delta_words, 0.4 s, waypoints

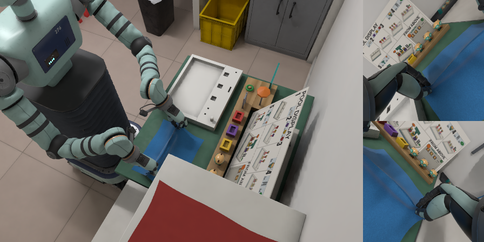R -172 1003 386, 1 100 0, 88 -1 -47, 0, tips 13 30 104, 18 41 105, 4 42 104. L -78 1003 566, 1 100 0, -88 1 47, 0, tips 13 -30 103, 17 -41 105, 4 -44 104. Base. Camera 1056, -6 86 51, 100 6 0

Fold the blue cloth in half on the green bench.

R up 2t501508498i499495498m500497500 L right 1 up 2 tipaway 0 close 1t501493498i499505498m500500500 B500500500
